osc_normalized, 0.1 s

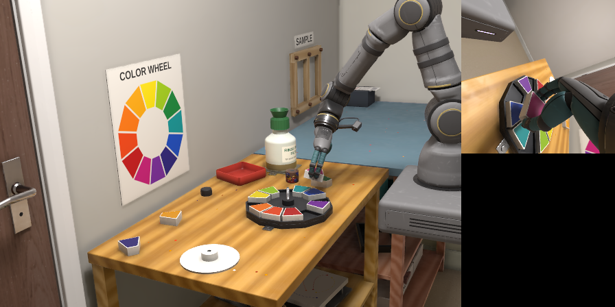R 362 78 87, 21 12 -97, -18 98 8, 43, tips 13 10 105, 18 65 105, 4 66 105. Base. Camera -123 1344 552, 48 -83 -29, -87 -49 -6

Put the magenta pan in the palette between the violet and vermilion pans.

[-0.026, 0.124, -0.015, -0.020, 0.079, 0.227, 0.30, 0.000, 0.000, 0.000, 0.000, 0.000, 0.000, 0.000, 0.000, 0.000, 0.000, 0.000, 0.000]
